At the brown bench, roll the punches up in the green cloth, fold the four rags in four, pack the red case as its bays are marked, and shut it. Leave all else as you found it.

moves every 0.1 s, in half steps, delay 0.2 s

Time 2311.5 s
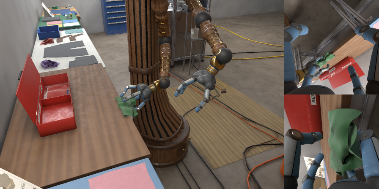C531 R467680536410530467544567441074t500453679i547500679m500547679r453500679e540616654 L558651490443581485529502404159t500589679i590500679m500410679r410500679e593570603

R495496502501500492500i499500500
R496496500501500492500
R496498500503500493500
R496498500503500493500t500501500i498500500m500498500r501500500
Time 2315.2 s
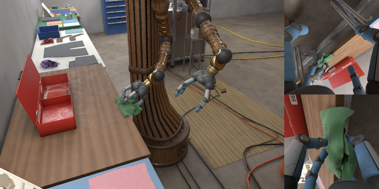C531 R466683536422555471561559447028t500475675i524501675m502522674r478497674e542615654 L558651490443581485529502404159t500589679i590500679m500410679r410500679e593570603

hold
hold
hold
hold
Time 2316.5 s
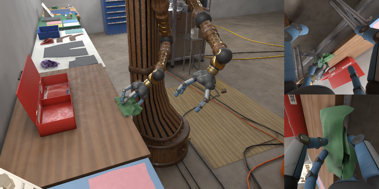C531 R466683536422556471562558447034t500474677i527501677m501527677r473499677e542615654 L558651490443581485529502404159t500589679i590500679m500410679r410500679e593570603

R497494503t500501500i496499499m499496499r504501498e508502495
Rt500501500r504501498
R499494504
R499492504m498495498
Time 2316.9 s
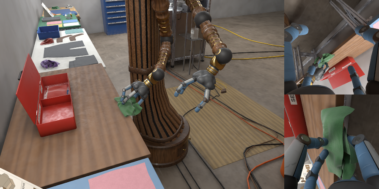C531 R466683536422556471562558447033t500475677i527501677m502527677r476499676e543615654 L558651490443581485529502404159t500589679i590500679m500410679r410500679e593570603

R499492502t500502499i495499498m498495498r502500499
R499492502i494499498m498494498r503500499
R499490502t500503499i494499497m498493497r504500499
R499490502t500503499i493499497m498492497r504500499
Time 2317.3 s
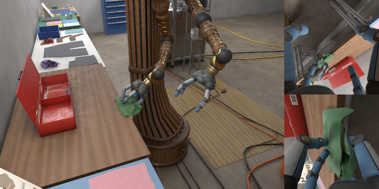C531 R466682536422556471562558447030t500476676i525501677m502525677r478500675e543614655 L558651490443581485529502404159t500589679i590500679m500410679r410500679e594570603

R501490503t500503499i493499497m499492497r505500498
R503488503t500504499i492499497m499492497r505500498
R503486503t500504498i492499496m500492496r506500497
R502486505t500504498i492499496m500493496r506500497
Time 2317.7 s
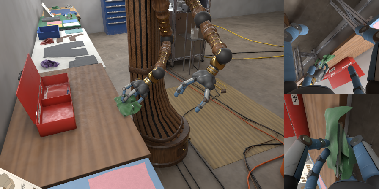C531 R466680536422556471562558447020t500479675i521501675m500519675r483500674e543614655 L558651490443581485529502404159t500589679i590500679m500410679r410500679e593570603

R501486503t500504499i492499497m500493497r506500498
R499484502501500498500t500496505i505499505m500506506r492500507
R497484501r492501507
R496484500501500498500t500498504i509500504m500503504r495501505
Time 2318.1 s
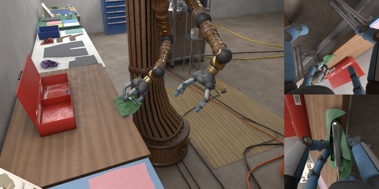C531 R466677536422556471562558447011t500484674i516500674m500515673r488499672e543614656 L558651490443581485529502404159t500589679i590500679m500410679r410500679e594570603

R490482498501500496500t500503501m500497501r502500502
R485482499t500505500m499495500r504500500
R489486500501500498500t500505500m499494500r505500500
R496494500t500505500m499494499r506500500
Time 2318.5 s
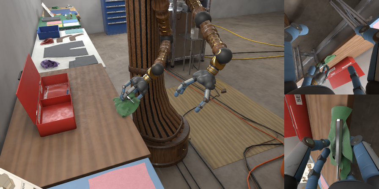C531 R465674536424558472563557448018t500482679i527501680m501520679r482500679e543614656 L558651490443581485529502404159t500589679i590500679m500410679r410500679e594570603

R499498502t500505500i498499499m500493499r505500500
Rt500505500m500493499r506500500
R499498502t500505500m500493499r507500499
Rt500506499m500492498r508500500
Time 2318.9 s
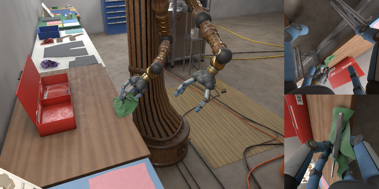C531 R464673535424559472563557448007t500488679i528501680m500515680r487500680e542614655 L558651490443581485529502404159t500589679i590500679m500410679r410500679e594570603

R494492500501500498500t500507499m499492499r510500500
R490486498501500496500t500509499m499495497r510500498
R484486496502500494500t500511498i494500498m498489495r512500496
R479488494t500516490i481500491m498475486r526499487
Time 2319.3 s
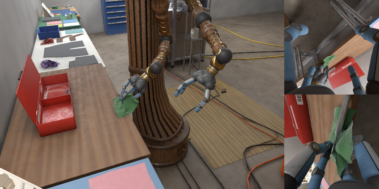C531 R463672535425559472564557448005t500490682i528500680m502514683r489500684e542615655 L558651490443581485529502404159t500589679i590500679m500410679r410500679e594570603

R477490493501500496500t500524483i470499484m498463478r539499476
R477490493501500496500t500525481i472499483m497461476r542498473
R478488496501500496500t500519488i485500492m496470484r531499482
R479488494502500494500t500516490i491501495m496476488r526499486
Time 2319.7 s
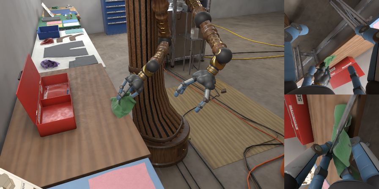C531 R459670533427562473566555449000t500492681i517499675m504510682r491501683e540616653 L558651490443581485529502404159t500589679i590500679m500410679r410500679e594570603

R475490493t500519489i487502493m496474485r530500483
R471494491501500496500t500521487i484503491m496470482r533499481
R470496493502500494500t500524485i481503488m496467478r537500477
R469494493t500526483i478503486m496464475r540500474
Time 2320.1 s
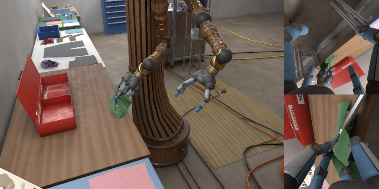C531 R454669531428565474567554450000t500491681i517497676m504508682r491500683e538619649 L558651490443581485529502404159t500589679i590500679m500410679r410500679e594570603

R469494493501500496500t500528481i476503484m496462472r543500471
R471494491501500496500m496462473e493514472
R475494493501500496500e496512475
R480496497501500496500e495510479
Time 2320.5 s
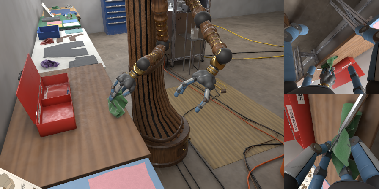C531 R448668529431567474569552450000t500491681i517497676m504508682r491500683e535622645 L558651490443581485529502404159t500589679i590500679m500410679r410500679e594570603

R482498497501500496500
R484498498
R484498496501500498500
R482496496501500498500
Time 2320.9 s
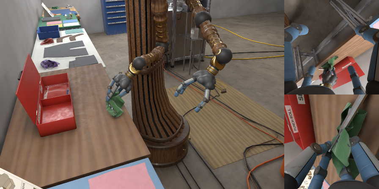C531 R443668528433570475570551451000t500491681i517497676m504508682r491500683e534624640 L558651490443581485529502404159t500589679i590500679m500410679r410500679e594570603

R486496497501500498500
R490498498
R492498499
R491498501
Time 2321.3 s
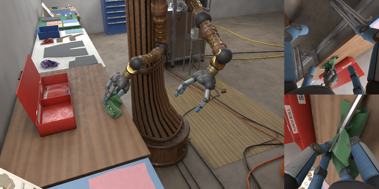C531 R440668526433571476571550451000t500491681i517497676m504508682r491500683e533625637 L558651490443581485529502404159t500589679i590500679m500410679r410500679e594570603

hold
hold
hold
hold
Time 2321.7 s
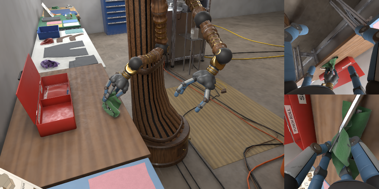C531 R439668526433571476571550451000t500491681i517497676m504508682r491500683e532626636 L558651490443581485529502404159t500589679i590500679m500410679r410500679e594570603

hold
R501500496
R504500489
R505500487
R506498485
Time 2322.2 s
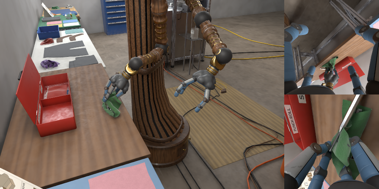C531 R440668525433570476571550451000t500491681i517497676m504508682r491500683e532626636 L558651490443581485529502404159t500589679i590500679m500410679r410500679e594570603

R508498478499500497500
R509498469
R511498466501500498500
R511498466
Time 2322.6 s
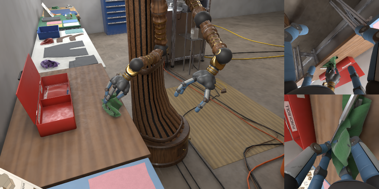C531 R441668520434571476571550451000t500491681i517497676m504508682r491500683e531627633 L558651490443581485529502404159t500589679i590500679m500410679r410500679e594570603

R511496466501500498500
R513496466
R511496464499498497500
R511498466
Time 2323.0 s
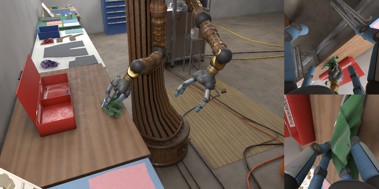C531 R444668512434572476572549451000t500491681i517496676m504508682r491500683e528629626 L558651490443581485529502404159t500589679i590500679m500410679r410500679e594570603

R511498466501500498500
R511498466501500496500
R507502475
R504506484
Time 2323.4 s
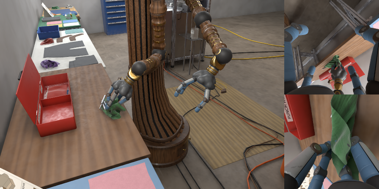C531 R446668505435572476573549451000t500491681i517496676m504508682r491500683e526631620 L558651490443581485529502404159t500589679i590500679m500410679r410500679e594570603

R502506490499500497500
R502504490
R500502494501500498500
hold
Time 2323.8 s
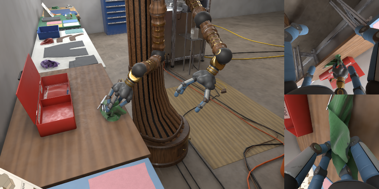C531 R447669500437574476573547452000t500491681i517496676m504507682r491500683e525632615 L558651490443581485529502404159t500589679i590500679m500410679r410500679e594570603

R499498502
hold
hold
hold
R500496500
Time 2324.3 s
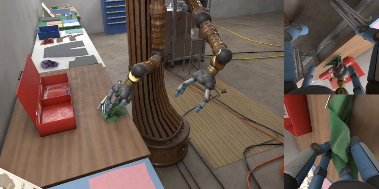C531 R448670499437574477574547452000t500491681i517496675m504507682r491500683e524632614 L558651490443581485529502404159t500589679i590500679m500410679r410500679e594570603

R501488492501500498500
R501478481
R501472475500500496500
R501472475
R500472477501500496500
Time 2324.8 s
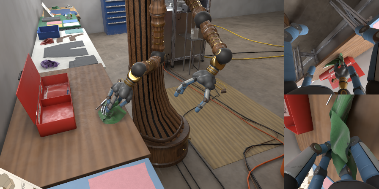C531 R448667497438575477574547452000t500491681i517496676m504507682r491500683e524633611 L558651490443581485529502404159t500589679i590500679m500410679r410500679e594570603

R500470477
R496470475501500496500
R493470474500500496500
R490472475501500496500
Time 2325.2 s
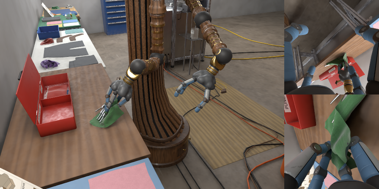C531 R448661491440577478575546453000t500491681i517496676m504507682r491500683e522634604 L558651490443581485529502404159t500589679i590500679m500410679r410500679e594570603

R489472477502500494500
R490470475
R490470475501500496500
R492470476502500494500
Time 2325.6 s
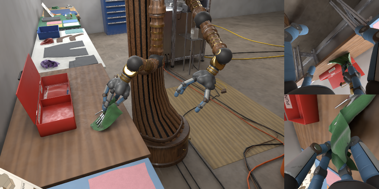C531 R446656485442579479577543453000t500491681i517496676m504507682r491501683e519634594 L558651490443581485529502404159t500589679i590500679m500410679r410500679e594571603

R490470475
R488472476500500496500
R485472477500500494500
R482470478502500494500
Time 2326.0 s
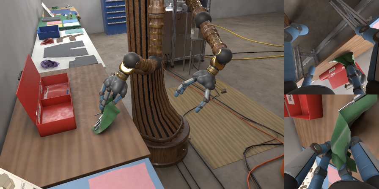C531 R444650479445581480578542453000t500491681i517496675m504507682r491501683e516633585 L558651490443581485529502404159t500589679i590500679m500410679r410500679e594571603

R482470478501500496500
R484472479501500496500
R484474479502500494500
R482472478
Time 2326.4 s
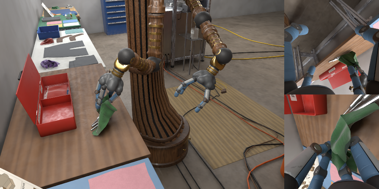C531 R441644473448583480580539454000t500491681i517496675m504507682r491501683e513632575 L558651490443581485529502404159t500589679i590500679m500410679r410500679e594571603

R482472480501500496500e477488457
R483474489
R482476496500500496500
R484476496
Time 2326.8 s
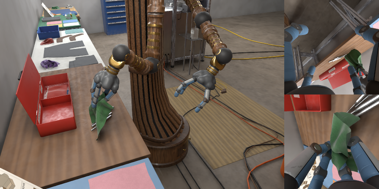C531 R437639468450585482581538455000t500491681i517496675m504507682r491501683e510630566 L558651490443581485529502404159t500589679i590500679m500410679r410500679e594571603

R484478496501500498500
R482478497501500498500
R482478497501500498500
R482478497
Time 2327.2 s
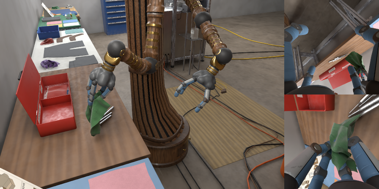C531 R434634467452586482581536455000t500491681i517496675m504507682r491501683e507628561 L558651490443581485529502404159t500589679i590500679m500410679r410500679e594571603

R484478496501500498500
R491486501
R497494503
hold
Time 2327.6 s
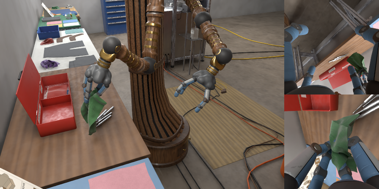C531 R430630466453586482582536455000t500491681i517496675m504507682r491501683e504626556 L558651490443581485529502404159t500589679i590500679m500410679r410500679e594571603

hold
hold
hold
hold
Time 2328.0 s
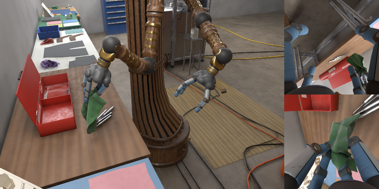C531 R430630466453586482582536455000t500491681i517496675m504507682r491501683e504626556 L558651490443581485529502404159t500589679i590500679m500410679r410500679e594571603

hold
hold
hold
hold
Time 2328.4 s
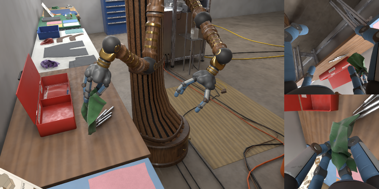C531 R430630466453586482582536455000t500491681i517496675m504507682r491501683e504626556 L558651490443581485529502404159t500589679i590500679m500410679r410500679e594571603

hold
hold
hold
hold
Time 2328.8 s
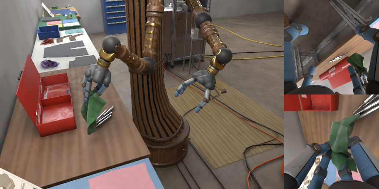C531 R430630466453586482582536455000t500491681i517496675m504507682r491501683e504626556 L558651490443581485529502404159t500589679i590500679m500410679r410500679e594571603

hold
hold
R491496518
R484494532499502502500
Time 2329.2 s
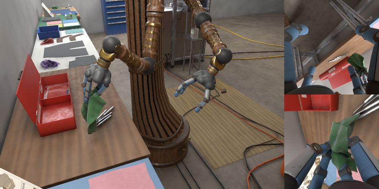C531 R430630466453586482582536455000t500491681i517496675m504507682r491501683e504626556 L558651490443581485529502404159t500589679i590500679m500410679r410500679e594571603

R479492539
R479492539499500504500
R479494539
R481494540499500504500
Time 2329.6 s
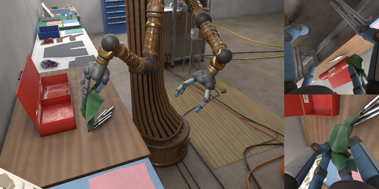C531 R427629472452586482581536454000t500491681i517496675m504507682r491501683e504627558 L558651490443581485529502404159t500589679i590500679m500410679r410500679e594571603

R481494540
R482494538499500504500
R480494537499500504500
R482498538499500504500
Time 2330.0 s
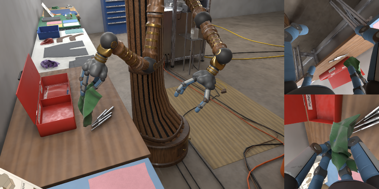C531 R423628480449584481580538454000t500491681i517496675m504507682r491501683e505628564 L558651490443581485529502404159t500589679i590500679m500410679r410500679e594571603

R480500535
R480498537499502504500
R482498538499502504500
R482498536499500504500
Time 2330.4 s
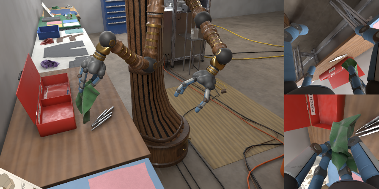C531 R419627487447583481579540454000t500491681i517496675m504507682r491501683e506630568 L558651490443581485529502404159t500589679i590500679m500410679r410500679e594571603

R480500535499500504500
R482500538499500504500
R482498538499500504500
R480498535499500504500
